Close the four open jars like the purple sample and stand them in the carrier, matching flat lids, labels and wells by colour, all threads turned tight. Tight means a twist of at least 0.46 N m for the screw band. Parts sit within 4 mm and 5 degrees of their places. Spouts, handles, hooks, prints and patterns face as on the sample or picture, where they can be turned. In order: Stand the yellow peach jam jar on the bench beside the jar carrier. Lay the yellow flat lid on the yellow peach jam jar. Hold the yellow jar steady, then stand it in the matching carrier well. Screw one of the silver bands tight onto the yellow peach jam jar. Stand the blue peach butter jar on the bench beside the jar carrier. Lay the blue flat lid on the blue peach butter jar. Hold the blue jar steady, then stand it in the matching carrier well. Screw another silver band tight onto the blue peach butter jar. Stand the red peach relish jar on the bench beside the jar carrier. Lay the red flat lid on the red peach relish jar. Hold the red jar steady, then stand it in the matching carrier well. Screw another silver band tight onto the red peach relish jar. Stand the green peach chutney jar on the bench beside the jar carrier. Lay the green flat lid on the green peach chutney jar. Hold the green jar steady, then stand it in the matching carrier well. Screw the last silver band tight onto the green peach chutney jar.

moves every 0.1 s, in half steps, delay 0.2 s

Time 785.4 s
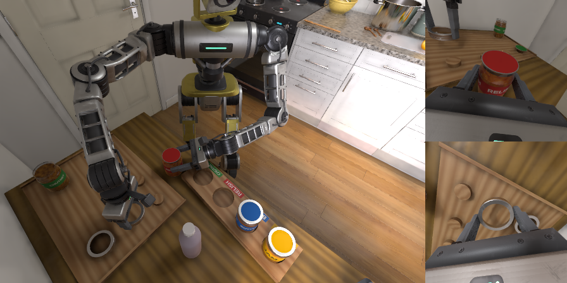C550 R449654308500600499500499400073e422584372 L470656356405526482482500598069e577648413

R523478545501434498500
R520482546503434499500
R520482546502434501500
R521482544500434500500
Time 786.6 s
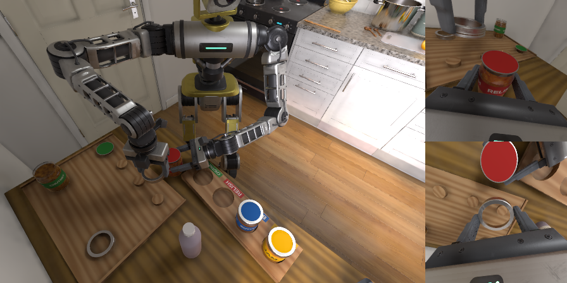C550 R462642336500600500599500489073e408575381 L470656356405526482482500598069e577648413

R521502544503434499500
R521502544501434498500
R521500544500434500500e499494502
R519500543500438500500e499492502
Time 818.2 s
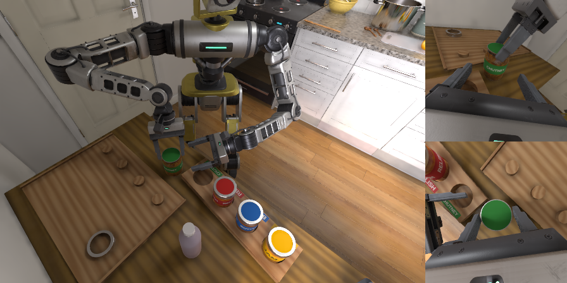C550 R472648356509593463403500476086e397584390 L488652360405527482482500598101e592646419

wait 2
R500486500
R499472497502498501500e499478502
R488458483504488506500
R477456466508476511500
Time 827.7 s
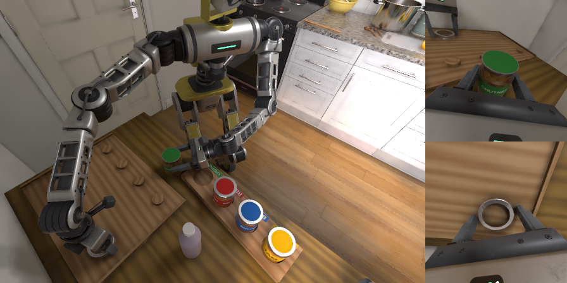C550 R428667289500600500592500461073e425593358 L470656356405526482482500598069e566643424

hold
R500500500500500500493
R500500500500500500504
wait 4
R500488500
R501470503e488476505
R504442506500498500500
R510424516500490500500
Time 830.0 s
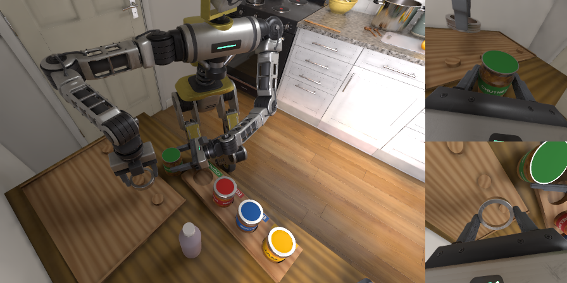C550 R456642332500600499588500547073e401583379 L470656356405526482482500598069e566643424

R554500585503448499500
R549500578503454499500
R536500558501466498500
R523500536500478500500
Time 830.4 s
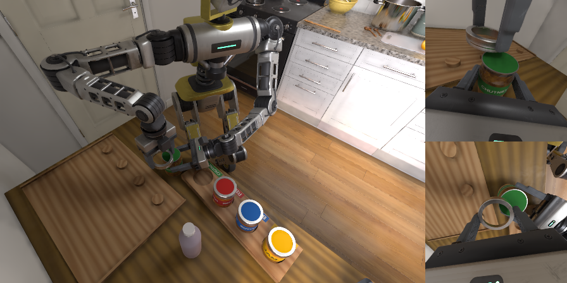C550 R468642350500600500564500577073e401583379 L470656356405526482482500598069e566643424

R512502517
hold
R500500500
hold
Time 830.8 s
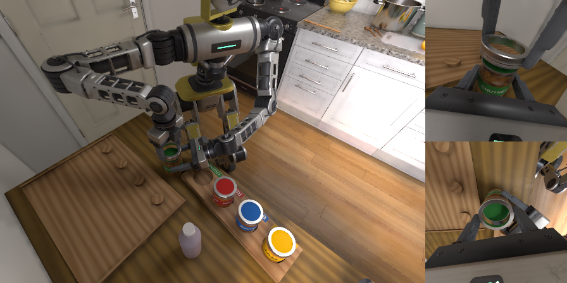C550 R472642357500600499552501585073e403583377 L470656356405526482482500598069e566643424

hold
R500508500
R501518498
R501522498
R500518500500498500500e501496498 Le500502500
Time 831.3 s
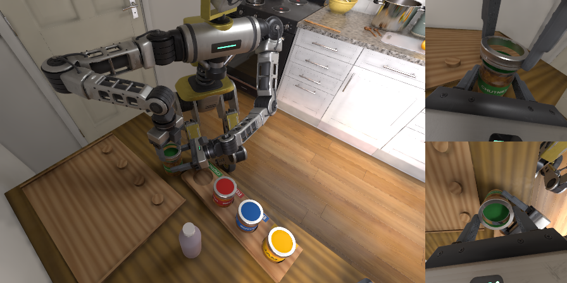C550 R472643357500600500553500585073e403583377 L470656356405526482482500598069e566643424

R500514500
R500508500
R500504500
hold
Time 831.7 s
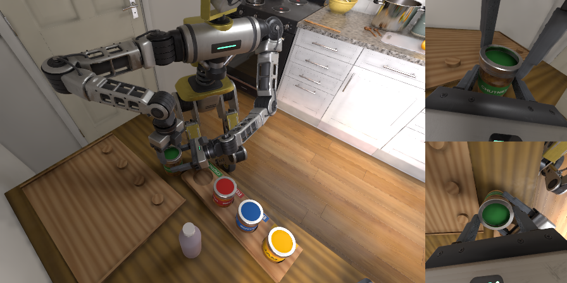C550 R472647356500600500552500585073e403583376 L470656356405526482482500598069e566643424

hold
R500508500
R500514500500504500500
R500510500500514500500
R498508499500530500500
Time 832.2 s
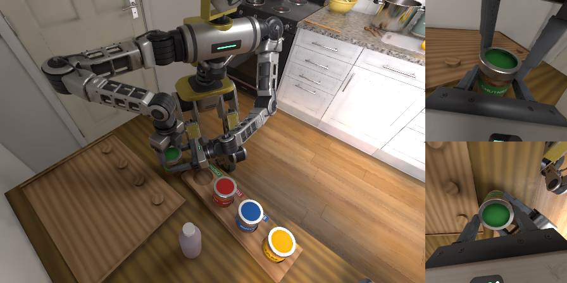C550 R472648357500600500552500585073e403583376 L470656356405526482482500598069e566643424

R498508499500558500500
R498508499500584500500
R498508499500600500500
R498508499500606500500
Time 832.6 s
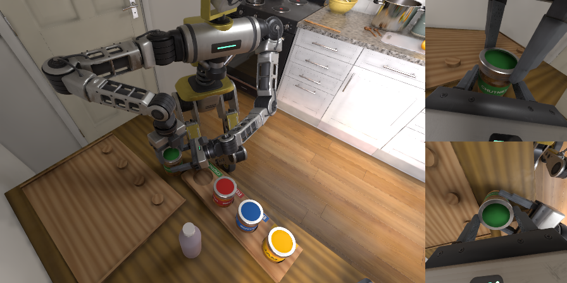C550 R472648356500600500576500565073e403583376 L470656356405526482481500598069e566643424

R498508499500608500500
R498508499500608500500
R500508500500608500500e500496500 Le500502500
R500508500500610500500e500494500
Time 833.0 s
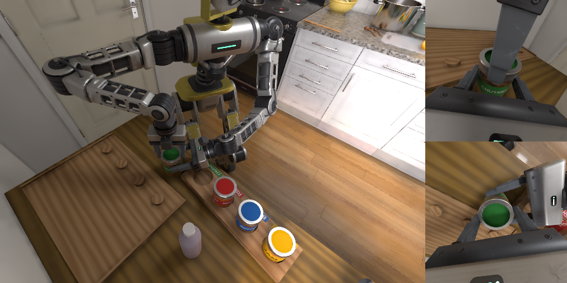C550 R472648356500600500600500495073e403584376 L470656356405526482481500598069e566643424

R500506500500610500500
R500506500500608500500
R500506500500608500500
R500506500500608500500
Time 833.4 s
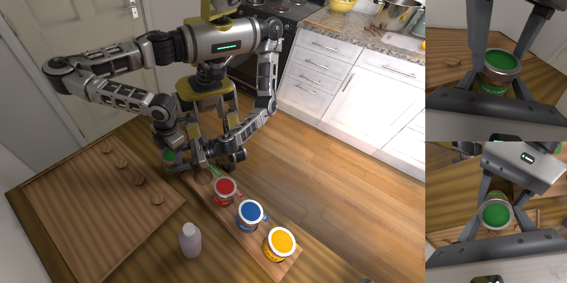C550 R472648356500600500566500425073e403584376 L470656356405526482482500598069e566644424

R500506500500608500500
R500506500500610500500
R500506500500610500500
R500504500498608499500e497498501
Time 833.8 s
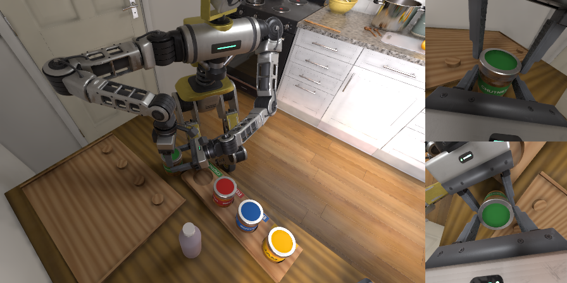C550 R472648357500600500494500400073e403584376 L470656356405526482482500598069e566643424

R500504500498608499500
R500504500500608500500
R498504499500608500500
R498504499500608500500
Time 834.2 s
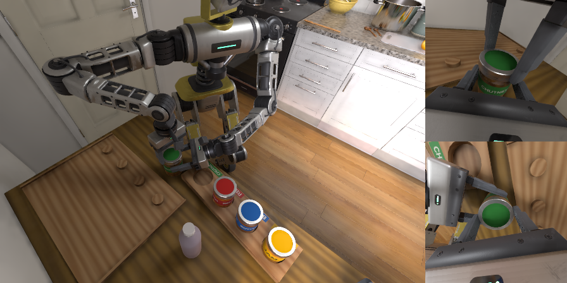C550 R472648357500600500424500435073e403584376 L470656356405526482482500598069e566643424

R498504499500608500500e500496500 Le500502500
R498502499500606500500
R498502499500598500500
R498502499500586500500
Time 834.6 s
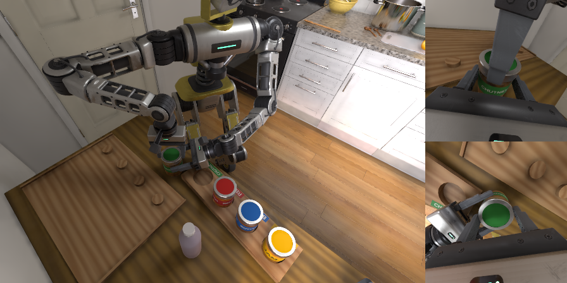C550 R472649357500600500400500508073e403584376 L470656356405526482482500598069e566643424

R498502499500568500500
R498502499500554500500
R498502499500544500500
R500502500500536500500
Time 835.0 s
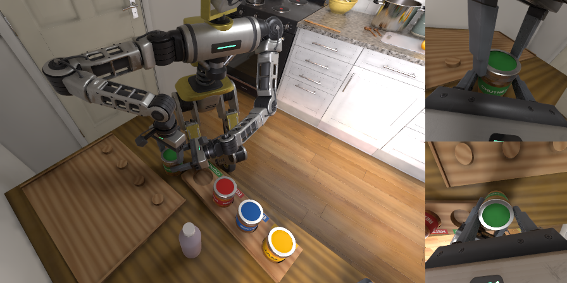C550 R472649357500600500420500560073e403584376 L470656357405526483482500598069e566643424

R501500498500526500500
R503500499
hold
hold
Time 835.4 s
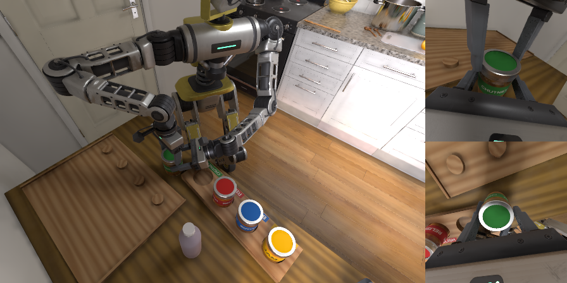C550 R472649357500600500433500574073e403585376 L470656357405526485485500599069e565643423

R501500498498504499525
hold
R500500500500504500500
hold
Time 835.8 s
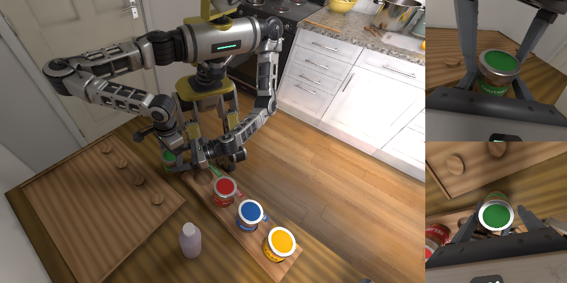C550 R472649356500600499433500575098e403585376 L470656356405526483482500598069e565643423

hold
hold
R501488503
R499472502
R493452496498496499500
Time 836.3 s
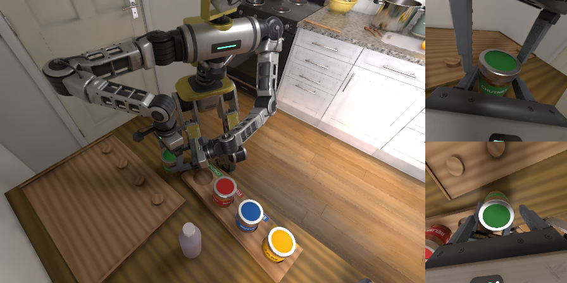C550 R472649356500600500435500576098e403585376 L470656356405526482482500598069e566643424

R483442494494490499500
R472456493491484500500
R465476489489478499500 L500498500
R464486487487478498500 L500488500
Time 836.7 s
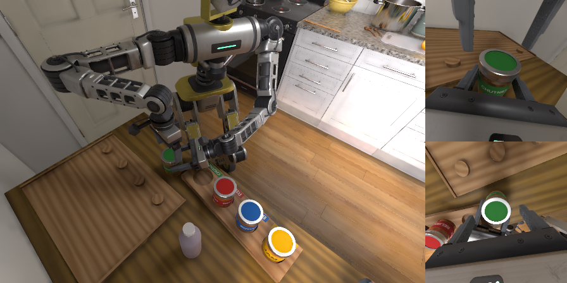C550 R470640356500600498432502573098e401583379 L470656356405526482482500598069e566643424

R463488489487478500500 L501472498
R463490489486478502500 L506444496500496500500
R461490488486478502500 L514430494500492500500
R462488486486478502500e479514552 L525446490501486498500
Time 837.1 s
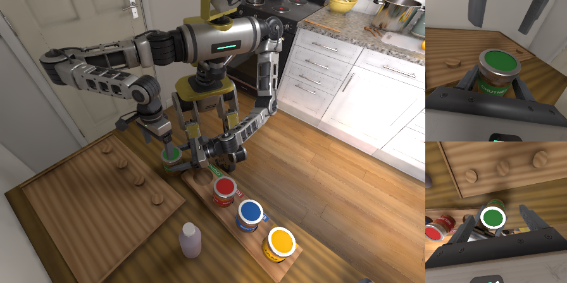C550 R463636354502599489421508561098e395584388 L470653356405527482482500598069e566643423

R462488486486478502500e481518553 L534474486501482498500
R463488489486478502500 L541492485501480498500
R465488489486478502500 L542494483501478498500
R472492493489484504500 L541498485501478498500
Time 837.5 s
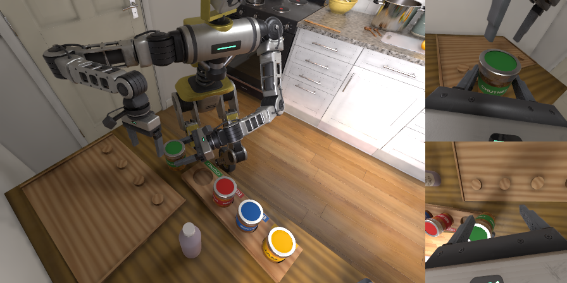C550 R454633351503598479412513546098e391586399 L475644354408529474472500596069e573641421

R481494493492490503500 L539498484498478499500
R490498497496494503500 L542500483498478499500
L542502483499480502500
R500500500500500500500 L541504485498480504500
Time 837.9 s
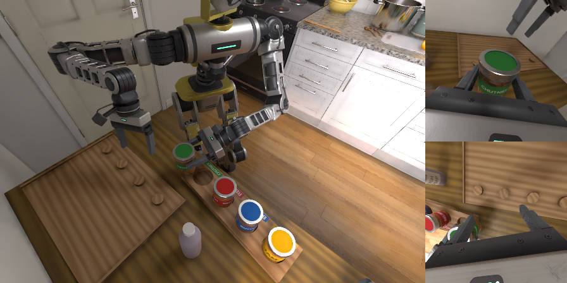C550 R448631349505596471407515534098e388588407 L484643350414531459457500590069e579642425

L541506485498478504500
L538504485496480503500
L533504487496482504500
L525500490498486504500
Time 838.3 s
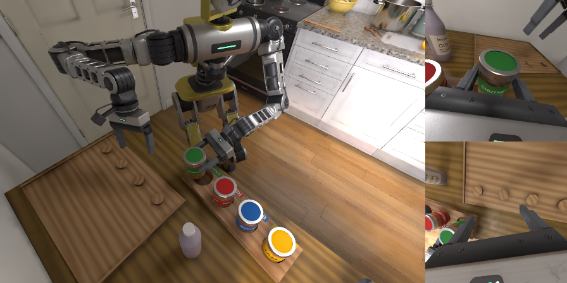C550 R448631349505596471407515532098e388588408 L493644347421529446443500582069e581645431

L516500495499492502500
L508498497
hold
L499498502499500502500
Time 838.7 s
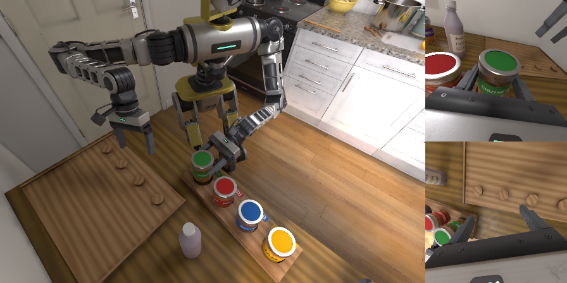C550 R448631349505596471407515533098e388588408 L499645344427527437435500576069e581648435

hold
hold
hold
hold
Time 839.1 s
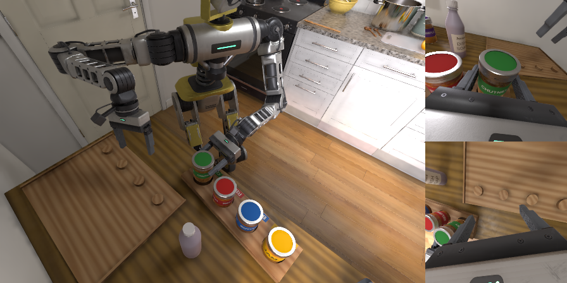C550 R448631349505596471407515533098e388588408 L499645344427526437435500576069e581648435

hold
L500496500
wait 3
L499506502
L499516502
L499526502
L500528500
L500526500
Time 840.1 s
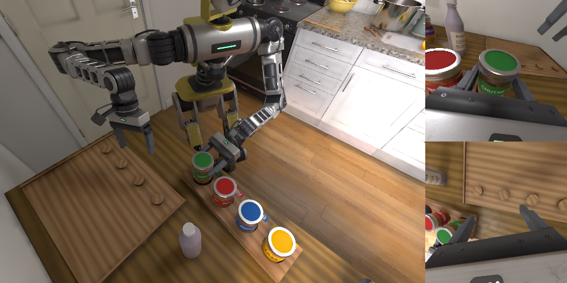C550 R448631349505596471407515533098e388588408 L499648344427526437435500576069e581648436

L502520501
L502512501
L500506500
L500502500
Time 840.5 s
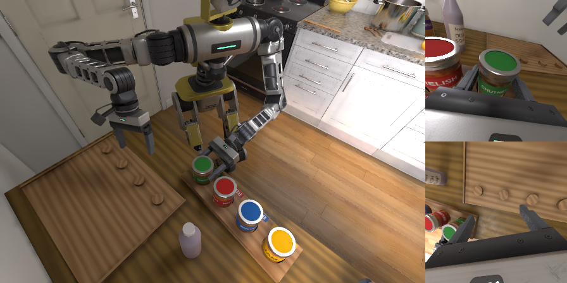C550 R448631349505596471407515533098e388588408 L499653344427526437435500576069e581649437

hold
hold
L500502500500500500532
hold
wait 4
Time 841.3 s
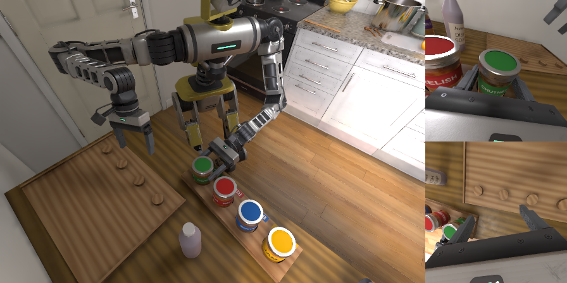C550 R448631349505596471407515533098e388588408 L499654344427526437435500576075e581649437

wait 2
L504500504
L513498513
L530494526
L547490541
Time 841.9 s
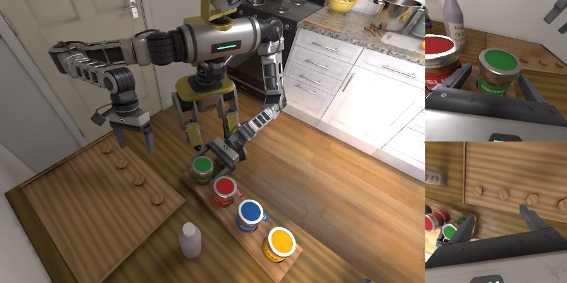C550 R448631349505596471407515533098e388588408 L499654345427526437435500576101e581649437

L560484554
L568474560
L566464557
L556452550
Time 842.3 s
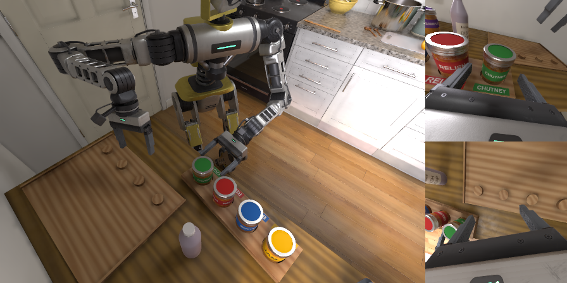C550 R448631349505596471407515533098e388588408 L508652353427526437435500576101e590649445

L540452537
L524464523
L513480511
hold
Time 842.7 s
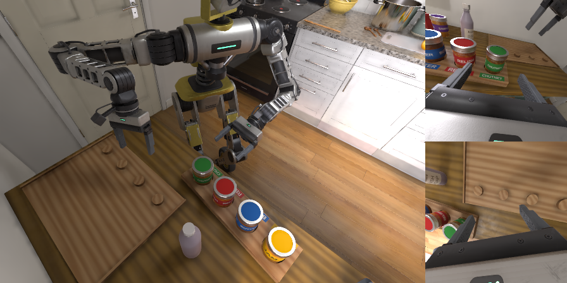C550 R448631349505596471407515533098e388588408 L520643363427526437435500576101e601646455

L502498501
hold
hold
hold
